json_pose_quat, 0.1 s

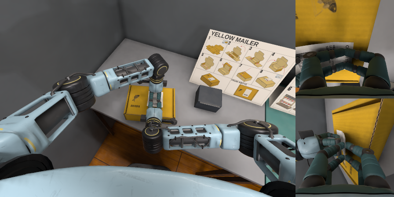R 413 4 910, 84 1 -55, -55 -1 -84, 0, tips 19 -5 130, 19 6 130, -19 6 130, -19 -6 130. L 499 6 869, 0 0 -100, 100 0 0, 0, tips 19 5 106, 19 -6 106, -19 -6 106, -19 5 106. Base. Head 6 59. Camera 117 7 1469, 51 5 -86, 10 -99 0
{"right": {"position": [0.413, 0.004, 0.910], "rotation": [0.338, -0.624, 0.619, -0.336], "gripper": 0.000, "thumb": [0.019, -0.005, 0.130], "index": [0.019, 0.006, 0.130], "middle": [-0.019, 0.006, 0.130], "ring": [-0.019, -0.006, 0.130]}, "left": {"position": [0.499, 0.006, 0.869], "rotation": [0.002, 0.706, 0.709, -0.001], "gripper": 0.000, "thumb": [0.019, 0.005, 0.106], "index": [0.019, -0.006, 0.106], "middle": [-0.019, -0.006, 0.106], "ring": [-0.019, 0.005, 0.106]}, "base": [0.000, 0.000, 0.000], "head": [0.100, 1.030]}

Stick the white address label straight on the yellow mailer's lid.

{"right": {"position": [0.413, 0.004, 0.912], "rotation": [0.334, -0.626, 0.623, -0.328], "thumb": [0.019, -0.004, 0.130], "index": [0.019, 0.007, 0.130], "middle": [-0.019, 0.005, 0.130], "ring": [-0.019, -0.007, 0.130]}, "left": {"position": [0.498, 0.006, 0.859], "rotation": [0.000, 0.705, 0.709, -0.004], "thumb": [0.019, 0.001, 0.106], "index": [0.019, 0.001, 0.103], "middle": [-0.019, 0.000, 0.104], "ring": [-0.019, -0.001, 0.104]}, "head": [0.103, 1.029]}
